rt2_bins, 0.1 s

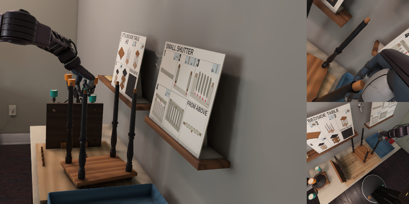R 492 -187 415, -1 0 -100, 100 -6 -1, 10, tips 13 23 104, 13 55 105, 6 38 53, -8 35 47, -19 36 43. Base. Camera 271 -1473 707, 36 91 -23, 93 -35 9

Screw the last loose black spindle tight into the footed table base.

0 127 127 128 128 129 162 213 128 128 128 128 128 128 128 128 128 128 128 128 128 128 128 128 128 128
